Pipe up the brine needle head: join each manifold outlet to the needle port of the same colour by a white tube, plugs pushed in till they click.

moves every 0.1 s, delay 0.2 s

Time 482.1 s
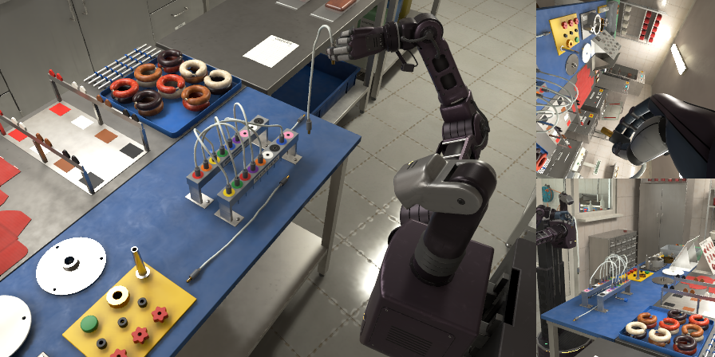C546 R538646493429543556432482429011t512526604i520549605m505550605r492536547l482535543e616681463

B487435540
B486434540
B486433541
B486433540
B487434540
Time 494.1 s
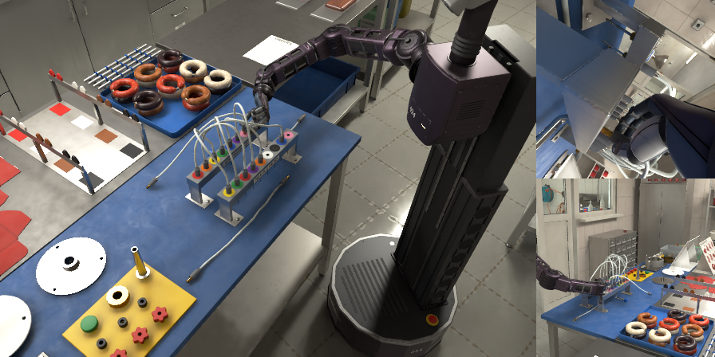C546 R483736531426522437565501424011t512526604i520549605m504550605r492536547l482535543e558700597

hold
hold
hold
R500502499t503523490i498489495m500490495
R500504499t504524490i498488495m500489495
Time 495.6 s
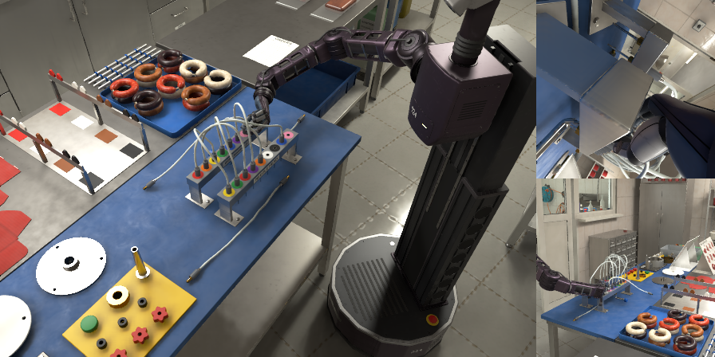C546 R483739531425521437565501424009t511528604i519549605m507550604r492536547l482535543e557703595

Rt509533483i500481492m498483491
hold
Rt508530485i500482492m499485492
R499503499t504515495i499492497m502492496
R499501499t500499500i500501500m502500500
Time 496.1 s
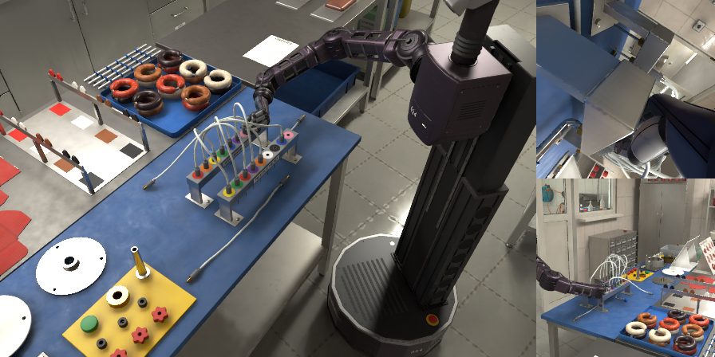C546 R483739531426521437565501424009t510528604i518549605m503550605r492536547l482535543e557703595

R500499498t500498500i501502500m501503500
R500498498t500496500i500504500m500504500
hold
R501498498
Rt502499500i501500500r500500501l500500502
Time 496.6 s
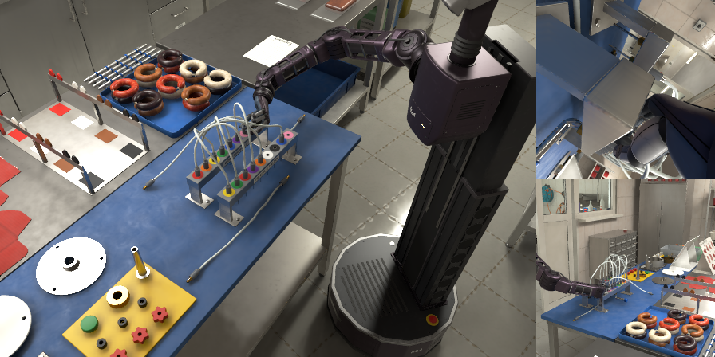C546 R483739531425522437565501424017t509524604i517553605m505554605r492536547l482535543e557702596

Ri502501500r500498505l500498504
R500498499t503500500i503501500m500501500r500499504l500499503
R500496499r500498506l501499504
R499490498500500499500r500499504l501499503
R498483498r500499503
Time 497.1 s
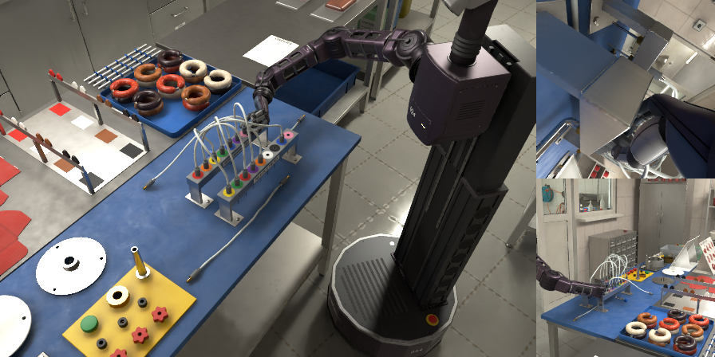C546 R483739531426522437565501424020t512523604i519555605m505555605r492535551l481534546e557702596

R497481497501500499500r500500502
R497486497501500499500l500500501
R498492497l500500501
R499496498
hold
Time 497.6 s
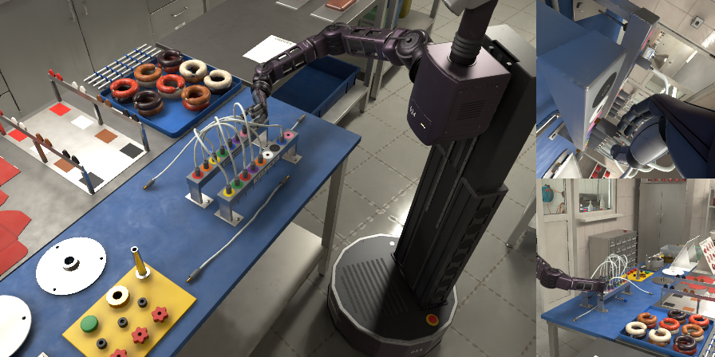C546 R481732530426524437565500424020t512523604i520555605m505556605r492534555l482533549e557699597

Ri500498500m500498500
Rt500503500i500496500m500496500
R501500499i500496500m500496500
Ri500496500m500496500
Rt500503500i500496500m500496500
Ri500496500m500496500
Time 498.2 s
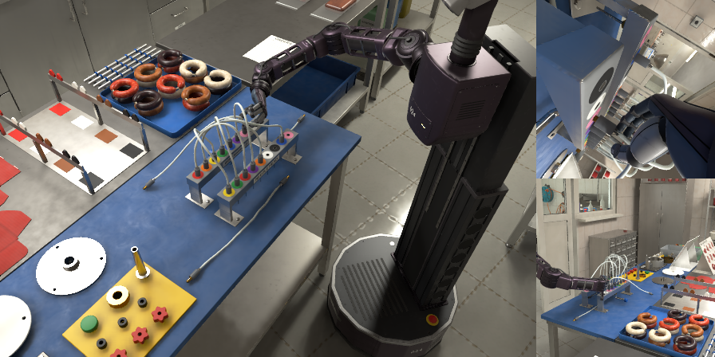C546 R481732530426524437565500424015t512525604i520552605m505552605r492534556l482533550e556699596

Rt500503501i500495500m500495500
Rt500503501i500495500m500495500
Rt500504500i500495500m500495500
Rt500506500i500499500m500496500
Rt500506500m500495500
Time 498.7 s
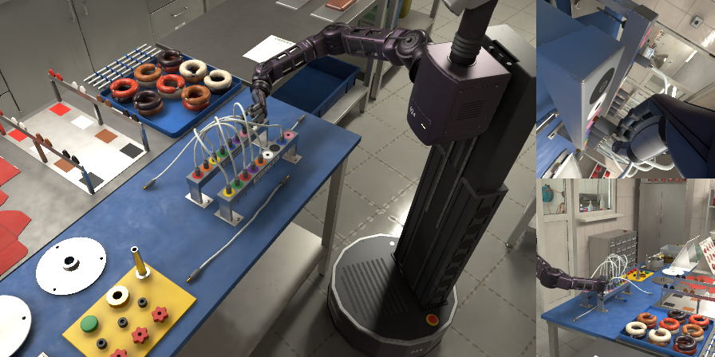C546 R481732530426524437565500424005t513529605i520546606m505546605r492534556l482533550e556699596

Rt500506500m500495500
Rt500506499i500498499
Rt501511497i499493498m499494497r500500499
Rt501514495i498491497m499493495r500500497l501500498
Rt501512496i498492498m499493496
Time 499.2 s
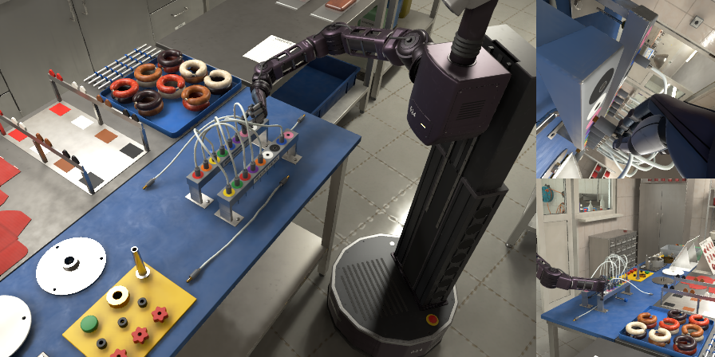C546 R481732530426524437565500424000t512532606i520546606m506543607r492534556l482533550e556699596

hold
Rt501512496r500500498l500500498
Rr500500498
Ri498492497r500500498l500500498
R500500499t501513495m499493496r500500498l500501498
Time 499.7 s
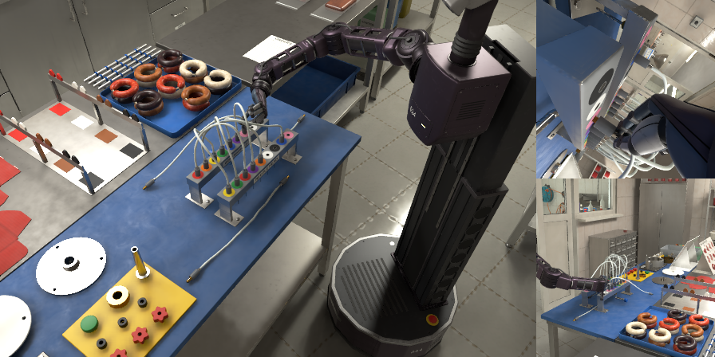C546 R481732530426524437565500424000t513533605i521545606m506542606r492534552l483533548e556699596

R500503500r500500498
R501505500t501514495r500500498l500501498
R501508501r500501498
R501512501t502516494i497491497m499492496
R500515501t502518494m499491496l500501499
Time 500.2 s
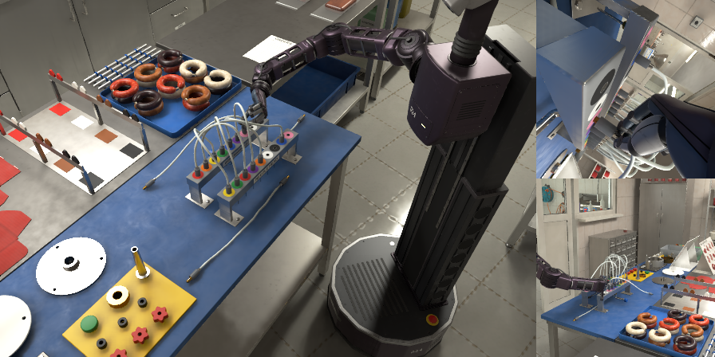C546 R481732530426523437565500424000t512533605i521544606m506542606r492534549l482534545e556699596

R500516501t503520493i497489496m498490495r499501499
R499518501t504522491i497488495
R499519502m497490494
Rr500501499
R498514501
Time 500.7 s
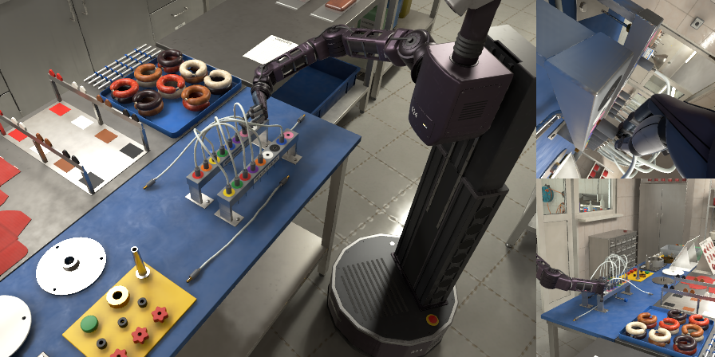C546 R482734530426522437565500424000t510533605i519544606m507541606r491535547l482535543e556701595

hold
hold
hold
hold
R499511501t506520492
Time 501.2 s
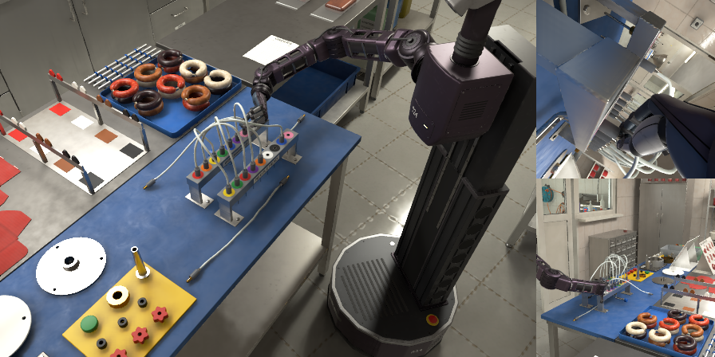C546 R481735530426522437565500424000t508534604i518545606m506541606r491536547l482535543e556701595

R499509501t506511496i500493497m499497497r500500501l500500501
R500506501t505495499i502507499m500509499r500499503l500499503
R501501500t505485500i502514500m501517500r500498507l501498506
R502497500t504483501i502514499m500517500r500499505l500499503
R502490499i501510498
R503490498t500495500i500504499m499504500r500500502l500500501
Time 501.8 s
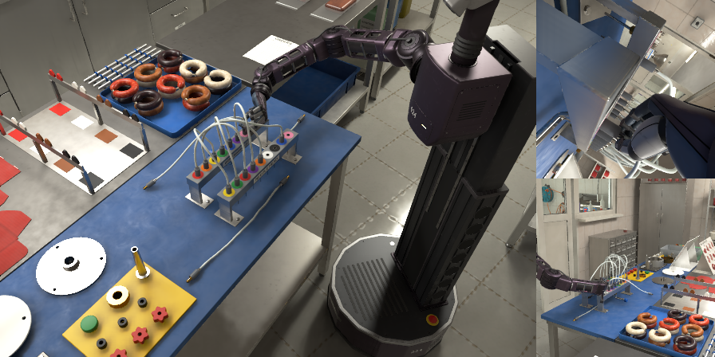C546 R481736530426524437565500424008t512530604i519552606m506550605r492535550l482534546e556701596

R503493498t500499500i500501500
Ri500499501r500500502
R501498500t500501500l500500501
R503498501r500500501
R506496503
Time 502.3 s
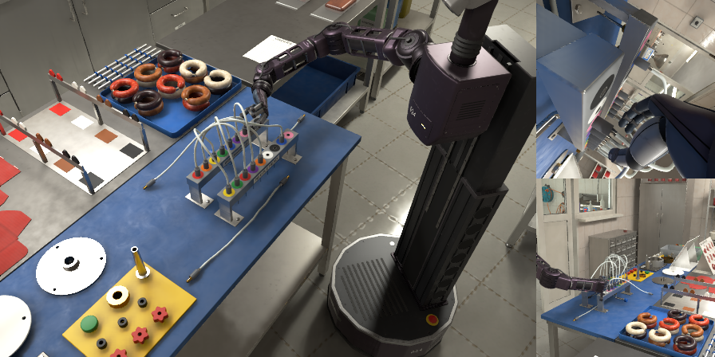C546 R482732530426524437565500424030t513518605i520561605m505560605r492534555l482533549e557699597

R510493506l501500501
R513489509499501499500
R518481513499504496500
R523473515498508493500
R528461517496513489500
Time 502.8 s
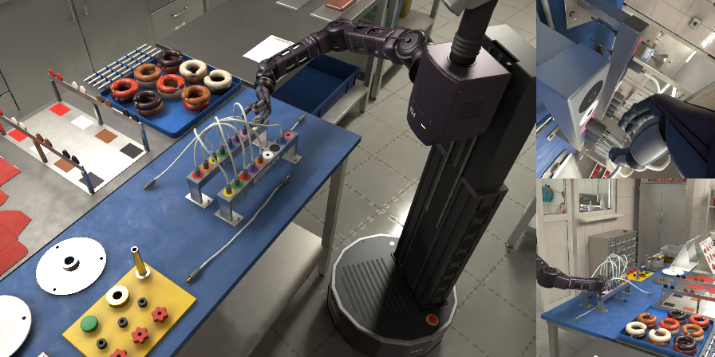C546 R485730533426524437564500424028t513519605i520560605m505560605r492534555l482533550e560697600

R530454517494517486500
R532446517492520483500
R532443517490521482500
R532442517488521483500e551454513
R530445516487520485500e553460508
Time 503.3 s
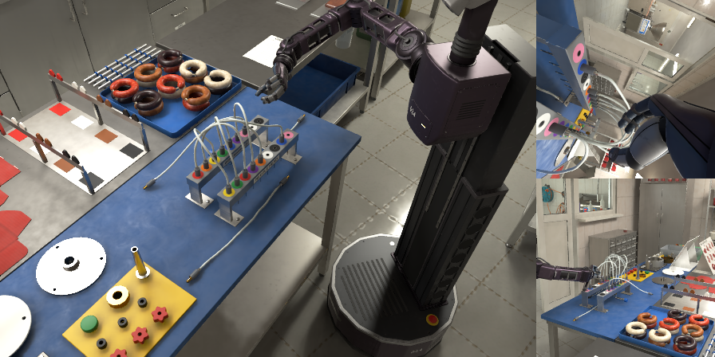C546 R497712542419535453544483412028t513519605i520560605m505560605r492534556l482533550e577679612

R527452515487518487500
R523460512488514490500
R515470508491510493500
R509481504494506496500
R503492502
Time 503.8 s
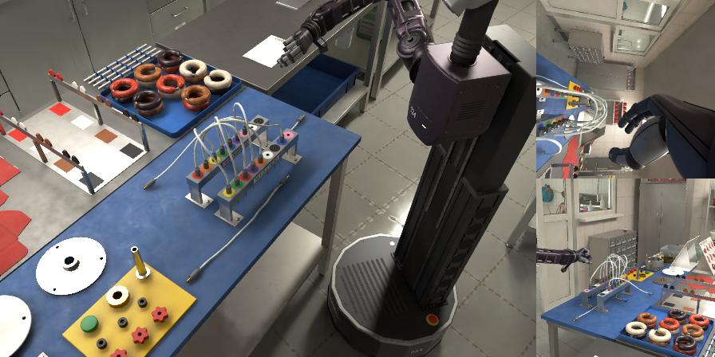C546 R511688550417548471508459409028t513519605i520560605m505560605r492534556l482533550e600661616

R501497500499501500500
hold
hold
hold
hold
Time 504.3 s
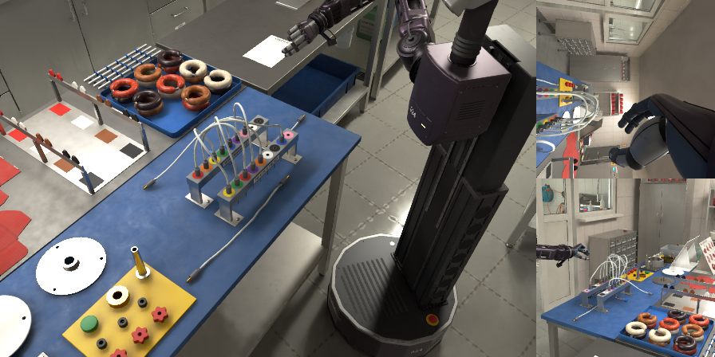C546 R513683552417549473501454411028t513519605i520560605m505560605r492534556l482533550e605658615

hold
R498500498
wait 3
R500500499
hold
B501501500
B502504498
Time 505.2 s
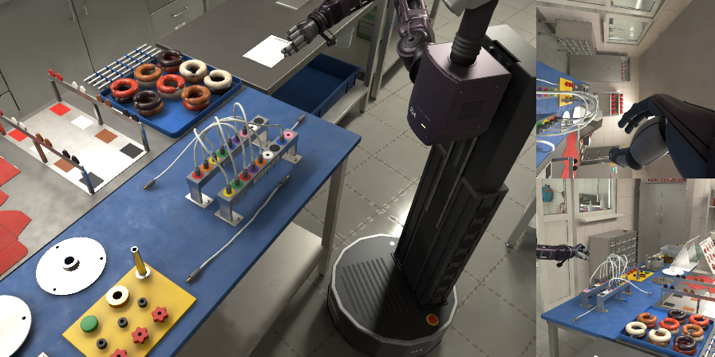C546 R513683552417549473501454411028t513519605i520560605m505560605r492534556l482533550e605658615

B505508496
B508513493
B511518491
B513523488
B516528486
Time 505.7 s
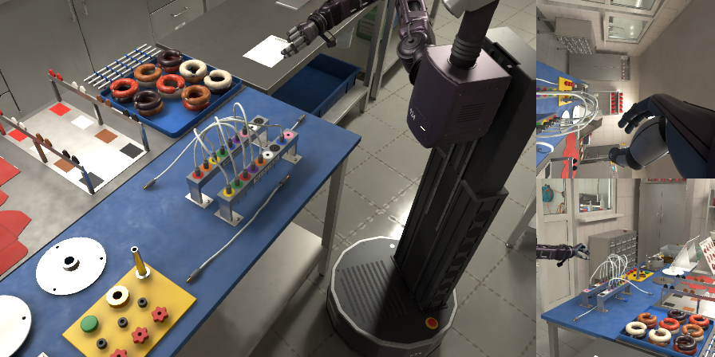C546 R512683550417549474500454411028t513519605i520560605m505560605r492534556l482533550e605658612

B519532485
B521536483
B524540480
B526543478
B528546477
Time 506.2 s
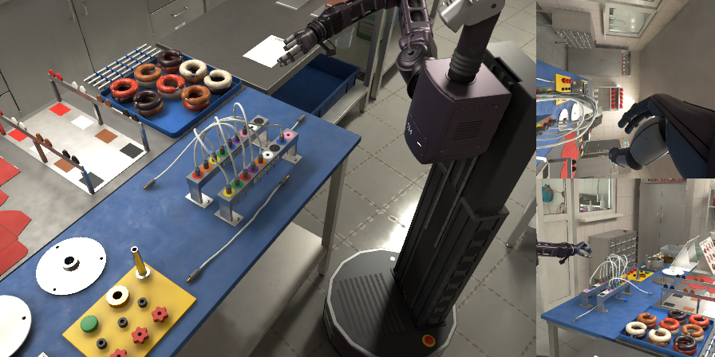C546 R510683538415549479495454412028t513519605i520560605m505560605r492534556l482533550e605658597

B530549475
B532552474
B534556472
B535559471
B537561469
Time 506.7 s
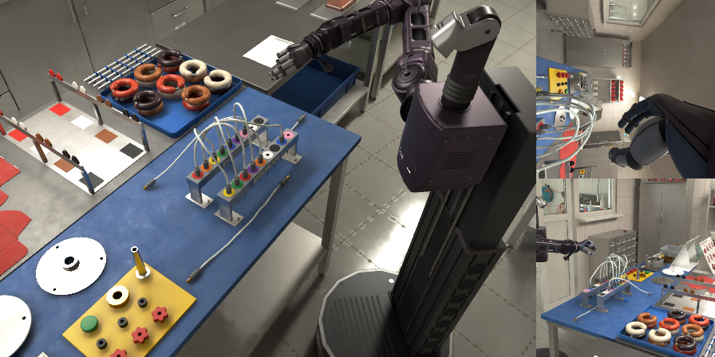C546 R504683521414549486487454412028t513519605i520560605m505560605r492534556l482533550e604658572

B539563468
B540563468
B540565467
B541567466
B541567467
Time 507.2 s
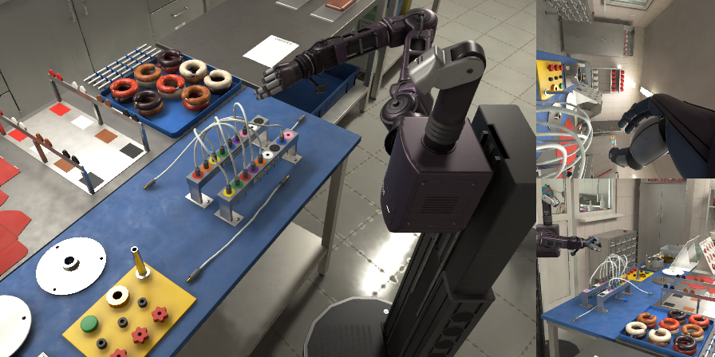C546 R495683500413549496478454414028t513519605i520560605m505560605r492534556l482533550e600658540

B542568466
B541566466
B541566466
B541567467
B541566467
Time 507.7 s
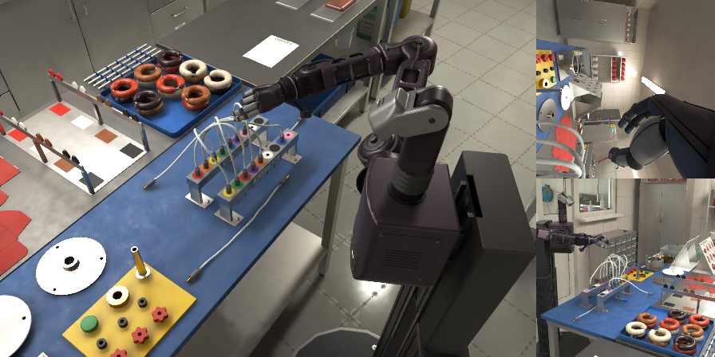C546 R482683478413549507467454418028t513519605i520560605m505560605r492534556l482533550e592658505

B540564468
B539563468
B537561470
B536558471
B534556472
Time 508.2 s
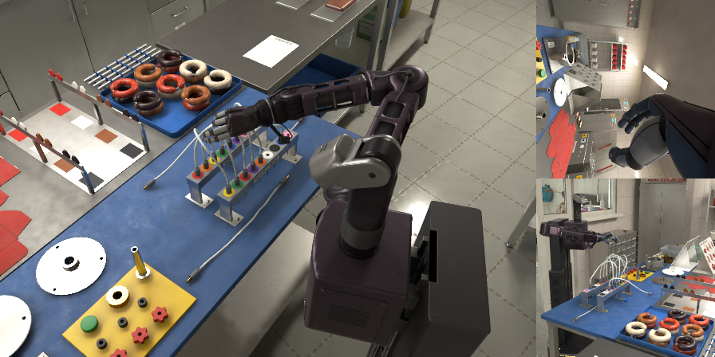C546 R467683458415549517458454422028t513519605i520560605m505560605r492534556l482533550e579658472

B533554472
B531551474
B529547476
B526544479
B524540480
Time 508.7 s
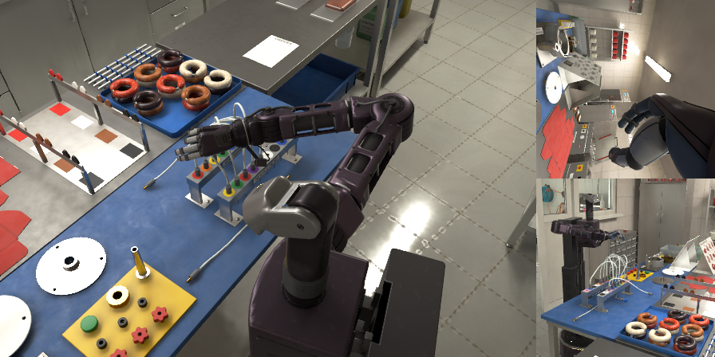C546 R453683444417549525451454426028t513519605i520560605m505560605r492534556l482533550e566658446

B521536482
B519532484
B517529486
B514523488
B511519490
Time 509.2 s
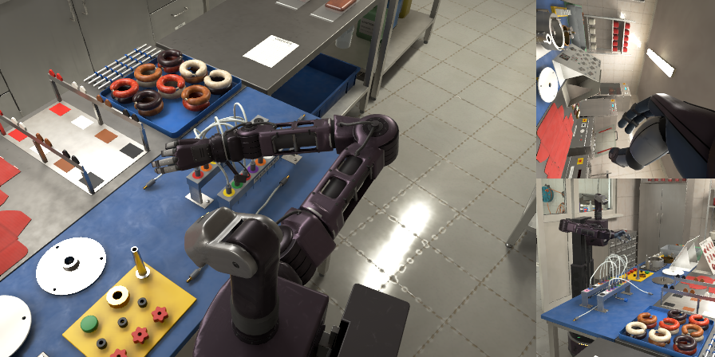C546 R442683435418549531446454430028t513519605i520560605m505560605r492534556l482533550e555658428

B509515493
B506510495
B503505497
hold
hold
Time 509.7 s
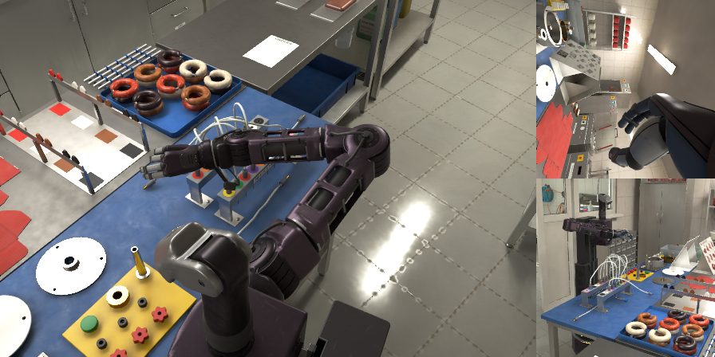C546 R438683431419549533444454431028t513519605i520560605m505560605r492534556l482533550e549658421

hold
hold
hold
hold
hold
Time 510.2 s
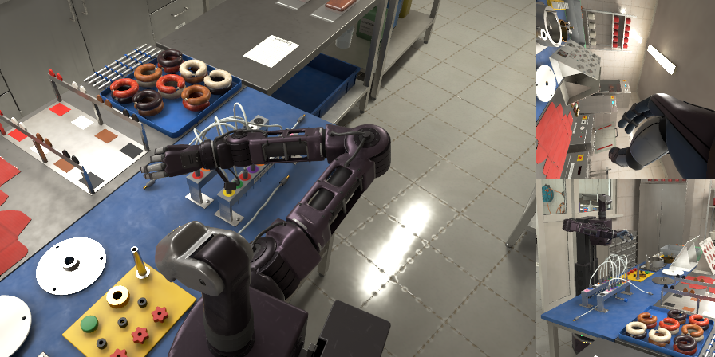C546 R438683431419549533444454431028t513519605i520560605m505560605r492534556l482533550e549658420

hold
R498504500500502499500
R497510501499505498500
R495520503498509496500
R493529505497513494500
R491540508495518492500
R489548510493522490500
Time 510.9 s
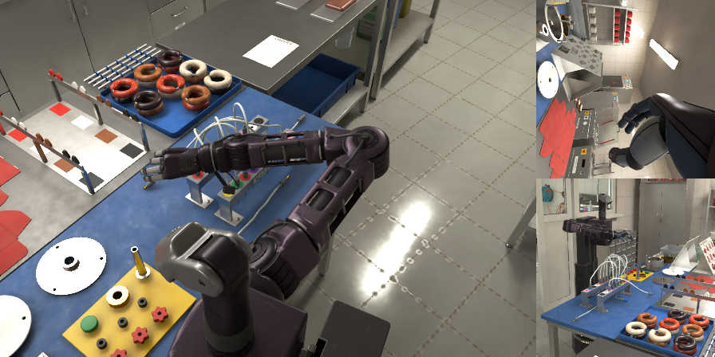C546 R437687432423551537439454436028t513519605i520560605m505560605r492534556l482533550e549661421

R488553510491524489500
R487553510490525490500
R487554512490526491500
R488554513489526493500
R489554517488526494500
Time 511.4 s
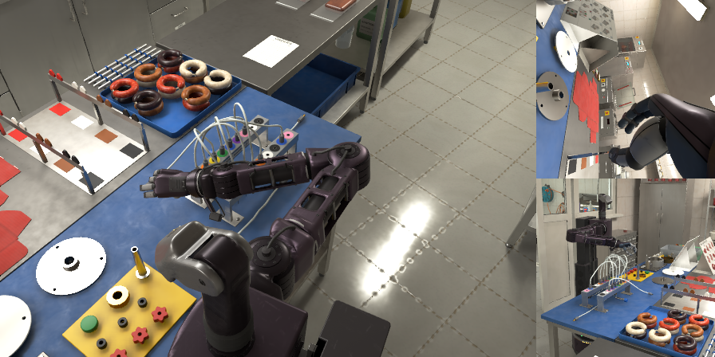C546 R433710437447567552415459466028t513519605i520560605m505560605r492534556l482533550e541677428

R489550521487526496500
R491541529486525497500
R493532538486523499500
R495523550486521501500
R496516559486520504500
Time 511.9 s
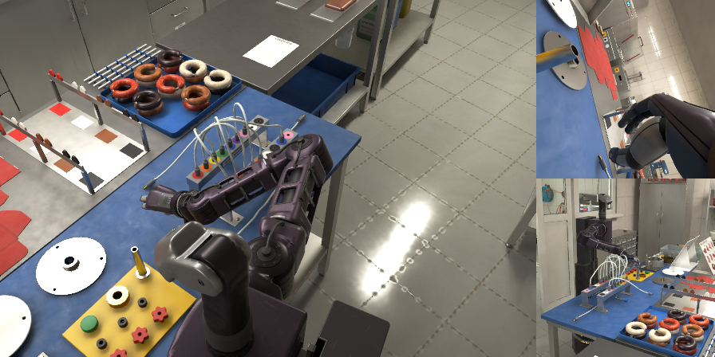C546 R429734447476581553407465512028t513519605i520560605m505560605r492534556l482533550e521679437

R497511563486520505500
R497509564486519507500
R497508566487519508500
R498508565489519509500
R498506557491517508500
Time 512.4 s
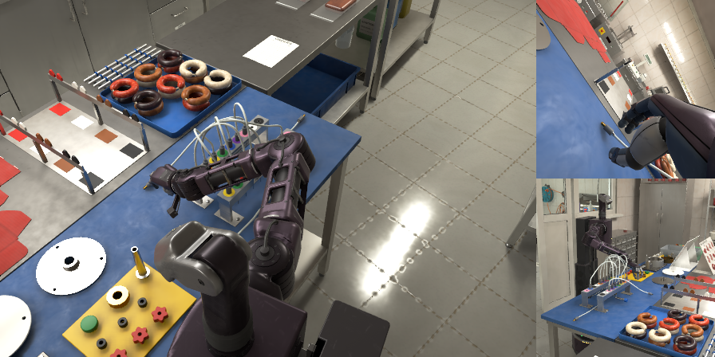C546 R427743474487591538420468550028t513519605i520560605m505560605r492534556l482533550e512680439

R499505546493514507500e474504501
R499503532495509505500e479502500
R500501521497506504500e484500500
R500500510e491501500
hold
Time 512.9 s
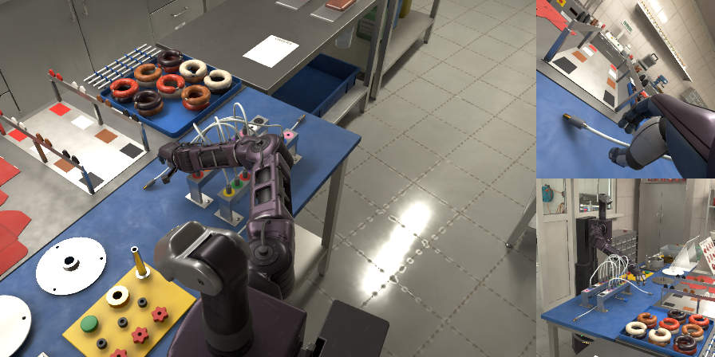C546 R426747499484595527439469573028t513519605i520560605m505560605r492534556l482533550e500682440

hold
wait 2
R501499499
R502498499
hold
hold
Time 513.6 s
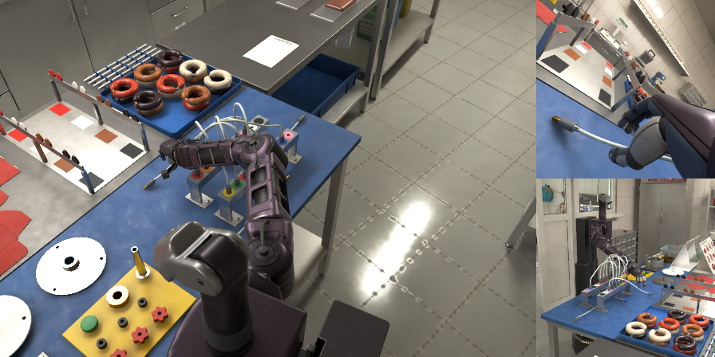C546 R426747502483595527441469575028t513519605i520560605m505560605r492534556l482533550e498683440

hold
R492502493502502497500
R482507488505503493500
R469512481508503489500
R463516479509504487500
R464520481508504488500
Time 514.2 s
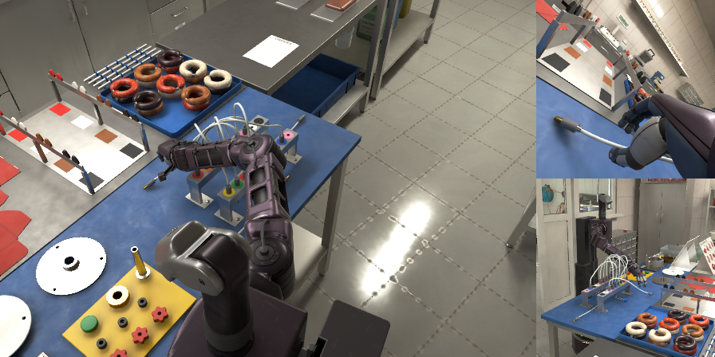C546 R424748500488595530442469575028t513519605i520560605m505560605r492534556l482533550e496683440

R472524487506503491500
R483524495
R493521501
R499516504501500500500
R501511504
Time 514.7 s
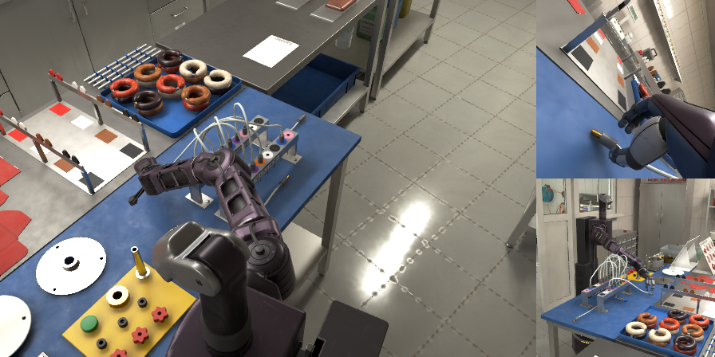C546 R410758494505592540440470575028t513519605i520560605m505560605r492534556l482533550e476690435

hold
hold
hold
R501499499t500505500i500494500m500495500
hold
Rt500505500i500494500m500495500
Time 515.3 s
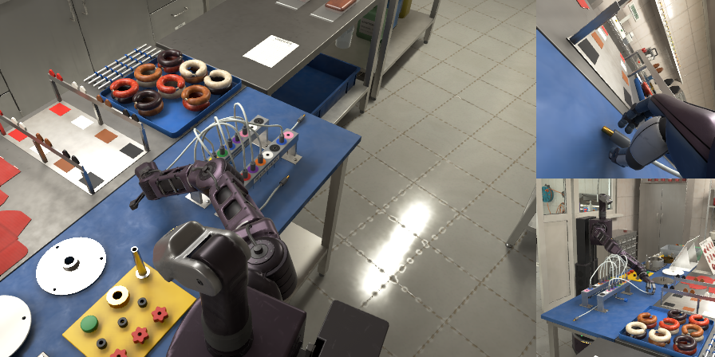C546 R410763496505591541440470574028t513519605i520560605m505560605r492534556l482533550e473695433

R500499498t500504500i500494500m500495500
Rt500504500i500494500m500495500
Rt500504500i500494500m500495500
Rt500500499i500499500m500494500
Rt500506499i499496499m500498499
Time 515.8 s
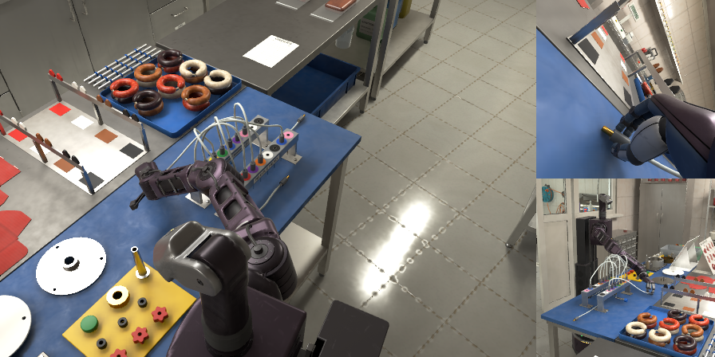C546 R410763496505591541440470574014t513525605i520551606m505552606r492534556l482533550e473695433

Rt501516495i498492497m500495497r500500498l500500499
Rt502525491i498488495m499491495l500500498
Rt503526489i498486494m499489494r500500497
Rt503526489i498486494m499488494l501500498
Rr500500498l501500498
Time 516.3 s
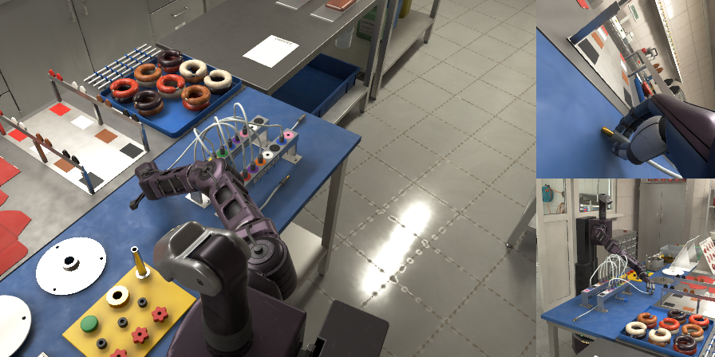C546 R410763496505591541440470574011t512527604i520549606m505550605r492534554l482533549e473695433

Rt504525489r500500498
Rr500500498l500500498
hold
R501498499r500500498l500500498
R501496499
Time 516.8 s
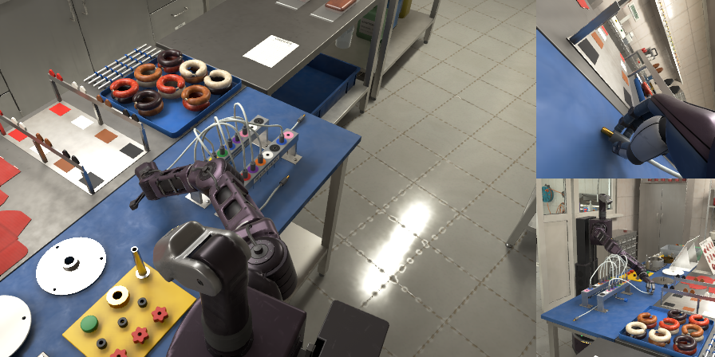C546 R410763496505591541440470574010t512527604i521549606m505550605r492534551l482533546e473695433

R501491499
R500484499r500501498l500501499
R502476498499499500500e510481507
R504468497498496499500
R508460494497491498500
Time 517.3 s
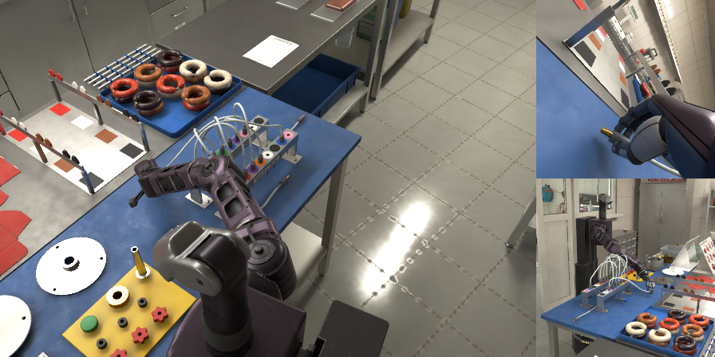C546 R410759496505591541440470574010t512527604i521549605m505550605r492534548l482534544e474693434

R512453492496486498500
R517446489494481497500
R521443487493476495500
R523441486492473493500
R523440485493471492500e539472500
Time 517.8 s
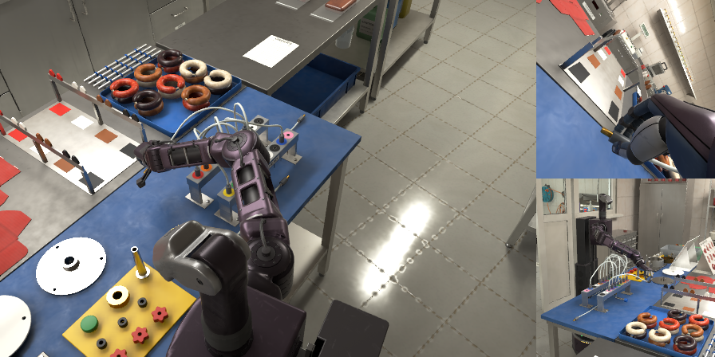C546 R415739493501594535425477562010t512527604i521549605m505550605r492535548l482534543e488679439

R523439484493470492500
R523437483494469491500
R523437483494469491500
R522440483495470490500
R519447485496474491500
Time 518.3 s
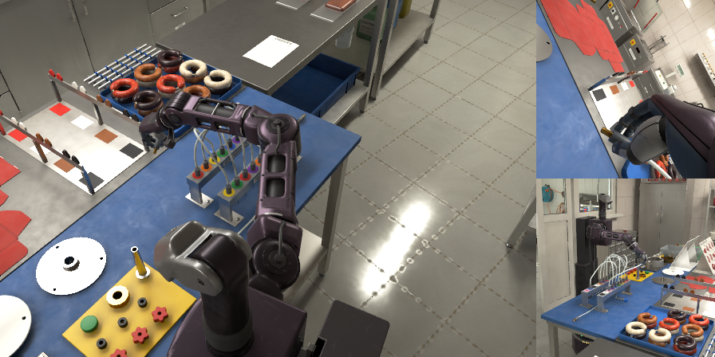C546 R426711486499597525403494522010t512527604i521549605m505550605r492535548l482534543e506668440

R516455487498478492500t505525489i496486494r499501499l500501499
R512466490499483494500
R509477493499489495500
R505487496499494497500
R502493497
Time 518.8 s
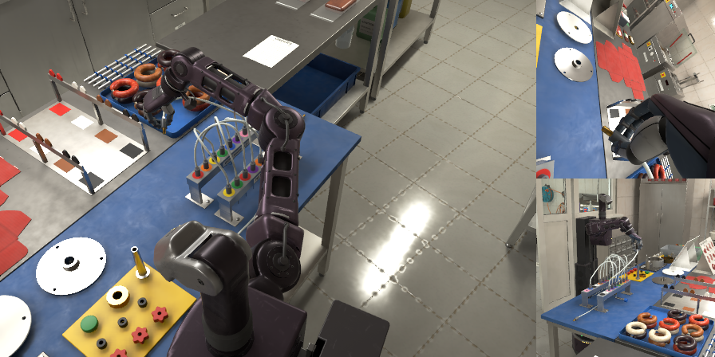C546 R434689480503598521401506485010t513527604i520549606m505549605r491535547l482535543e507662439

hold
hold
hold
B499498499
Rt502526489m500490495r500501500 B497492497
B493483493
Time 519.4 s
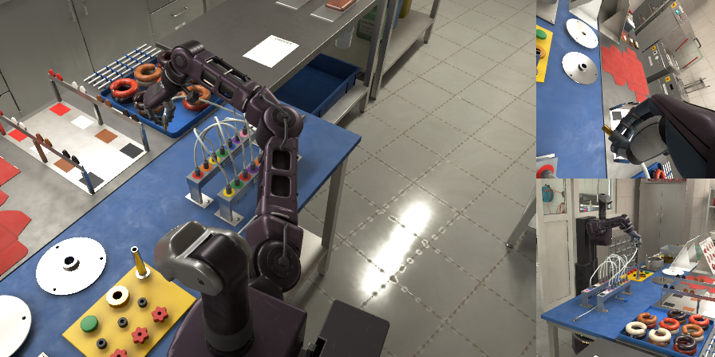C546 R435687479504598520402508482010t514527604i519549606m505549605r491535547l482535543e506661439

B490474488
B486466484
B483458481
B480452479
B478448477
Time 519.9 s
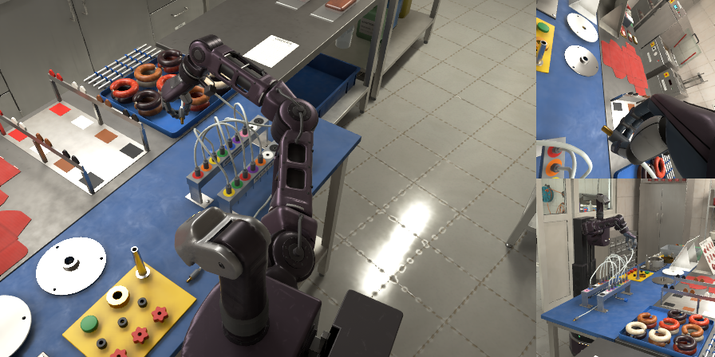C546 R447687488505598520401508485010t514527604i519549606m506549605r491536547l482535543e517661445

B476445475
B475442474
B475442473
B475442474
B477445475
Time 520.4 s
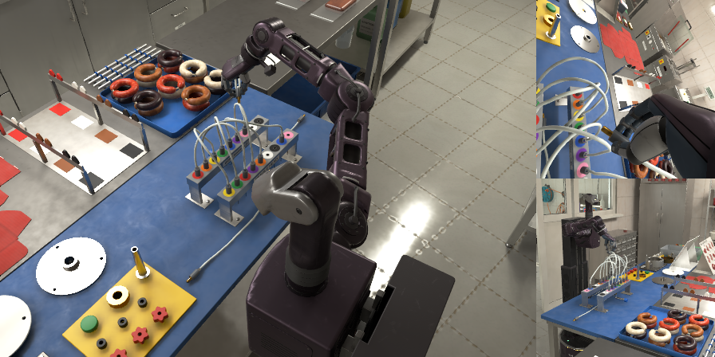C546 R484687511506598520401508493010t513527604i519549606m506549605r491536547l482535543e550661462

B478448477
B481454479
Rt502525489 B483460482
B487468485
B490476489
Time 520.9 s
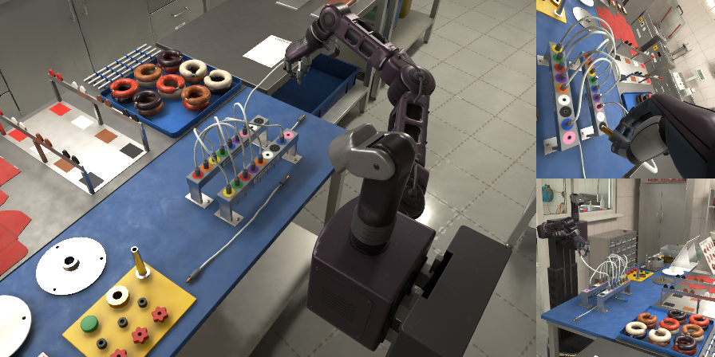C546 R524687531508598519400508502010t513527604i519549606m506549605r491536547l482535543e585661476

B494485493
B497493497
hold
hold
Ri498487495m498487494
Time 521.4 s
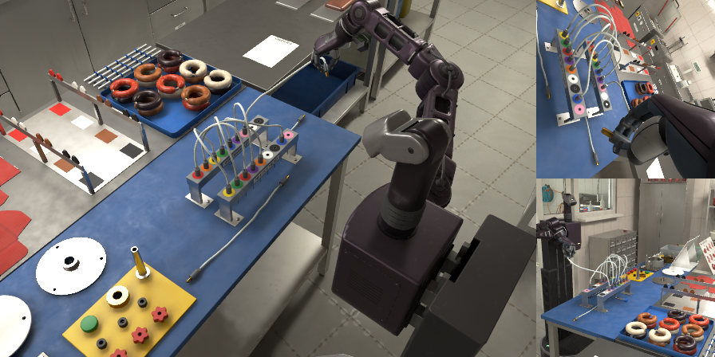C546 R541687538508598519400507505010t511527604i519549605m506551605r491536547l482535543e600661481

hold
hold
hold
hold
Rt506525490
